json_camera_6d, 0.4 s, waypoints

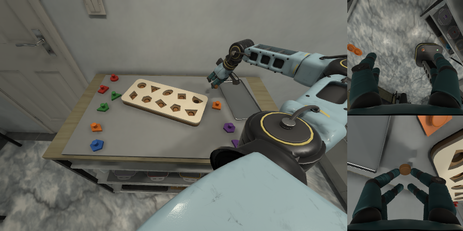R 212 -174 727, -20 33 92, -83 44 -34, 19, tips 18 -17 131, 19 18 132, -19 13 130, -19 -11 129. L -533 283 155, 0 63 78, 73 -53 43, 112, tips 19 66 131, 19 -66 131, -19 -66 131, -19 66 131. Base. Head -43 51. Camera 546, 0 -63 -78
{"right": {"position": [0.212, -0.174, 0.727], "rotation": [0.521, 0.833, -0.187, -0.829, 0.443, -0.341], "gripper": 0.019, "thumb": [0.018, -0.017, 0.131], "index": [0.019, 0.018, 0.132], "middle": [-0.019, 0.013, 0.130], "ring": [-0.019, -0.011, 0.129]}, "left": {"position": [-0.533, 0.283, 0.155], "rotation": [-0.684, -0.567, 0.459, 0.730, -0.532, 0.430], "gripper": 0.112, "thumb": [0.019, 0.066, 0.131], "index": [0.019, -0.066, 0.131], "middle": [-0.019, -0.066, 0.131], "ring": [-0.019, 0.066, 0.131]}, "base": [0.000, 0.000, 0.000], "head": [-0.753, 0.892]}

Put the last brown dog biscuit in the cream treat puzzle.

{"right": {"position": [0.111, -0.114, 0.687], "rotation": [0.681, 0.725, -0.102, -0.679, 0.573, -0.459], "gripper": 0.004, "thumb": [0.018, -0.012, 0.130], "index": [0.019, 0.010, 0.129], "middle": [-0.019, 0.012, 0.129], "ring": [-0.019, -0.011, 0.129]}, "left": {"position": [-0.533, 0.283, 0.156], "rotation": [-0.684, -0.568, 0.458, 0.730, -0.533, 0.429], "gripper": 0.112, "thumb": [0.019, 0.066, 0.131], "index": [0.019, -0.066, 0.131], "middle": [-0.019, -0.066, 0.131], "ring": [-0.019, 0.066, 0.131]}, "base": [0.000, 0.000, 0.000], "head": [-0.753, 0.892]}
